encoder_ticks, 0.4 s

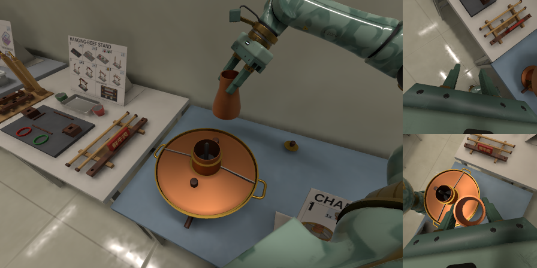R joints 105 71 -85 99 147 -93 -20, 484 -302 375, 13 55 -83, 97 -23 0, 56. L joints 55 78 -36 130 106 -99 67, 447 337 323, 46 -9 -88, -18 -98 0, 44. Torso joints 330. Base. Head -28 47. Camera 140 -38 625, 60 -32 -73, -47 -88 0
3237,2851,1081,3173,3725,989,1820,56,2677,2931,1642,3523,3249,916,2814,44,330,0,0,2048,1729,2582

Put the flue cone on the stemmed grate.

3263,2867,1098,3188,3802,906,1809,46,2676,2931,1642,3523,3249,916,2815,44,330,0,0,2048,1730,2582
